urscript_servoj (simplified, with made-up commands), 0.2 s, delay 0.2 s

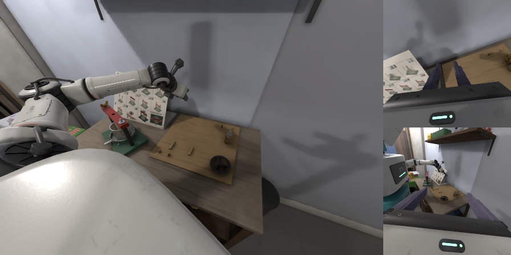R joints 20 51 30 104 -50 97 -35, 375 -294 410, 22 96 -19, 97 -23 -6, 128. L joints 51 84 -47 113 -132 69 45, 541 510 231, 66 33 -67, 26 -94 -20, 40. Torso joints 374. Base. Head 43 41. Camera 131 58 551, 55 51 -66, 68 -73 0
right: servoj([0.3556, 0.8978, 0.5225, 1.8095, -0.8658, 1.6992, -0.6057])
right: rq_move(0)
left: servoj([0.8859, 1.4576, -0.8163, 1.9764, -2.3099, 1.1968, 0.7783])
left: rq_move(176)
set_torso([0.374])
set_base([0.000, 0.000, 0.0000])
set_head([0.7516, 0.7211])

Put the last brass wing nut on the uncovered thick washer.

right: servoj([0.3529, 0.8954, 0.5240, 1.8089, -0.8666, 1.7006, -0.6081])
left: servoj([1.0957, 1.0122, -0.8750, 1.5933, -2.1987, 1.4446, 0.6802])
set_torso([0.375])
set_base([0.000, 0.000, -0.0003])
set_head([0.7503, 0.7207])
